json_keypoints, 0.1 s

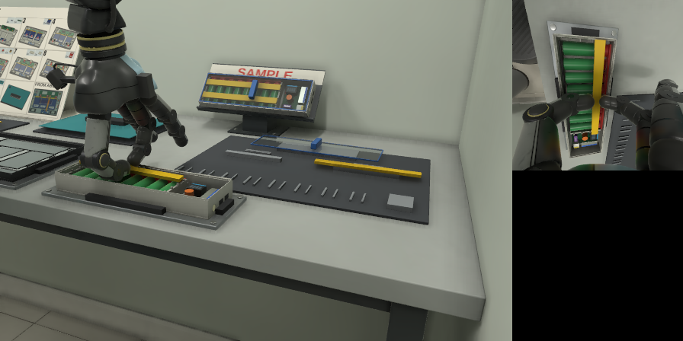R 467 141 37, 13 13 -98, 67 72 18, 7, tips 0 -18 157, 30 109 169, 0 13 160, -30 108 169. Base. Camera 397 -522 269, 37 86 -34, 92 -39 2
{"arm": {"points": [452.2, 124.7, 155.3, 458.3, 131.0, 34.9, 476.5, 150.4, 39.9], "thumb": [0.0, -17.5, 157.4], "index": [30.3, 109.3, 169.3], "middle": [0.0, 12.8, 159.8], "ring": [-30.3, 108.1, 169.0]}, "base": [0.0, 0.0, 0.000]}

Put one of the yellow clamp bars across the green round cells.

{"arm": {"points": [452.1, 124.5, 155.0, 458.5, 131.2, 34.6, 476.4, 150.2, 39.6], "thumb": [0.0, -18.0, 157.9], "index": [30.3, 110.3, 169.3], "ring": [-30.3, 108.2, 168.9]}, "base": [0.1, 0.0, 0.000]}
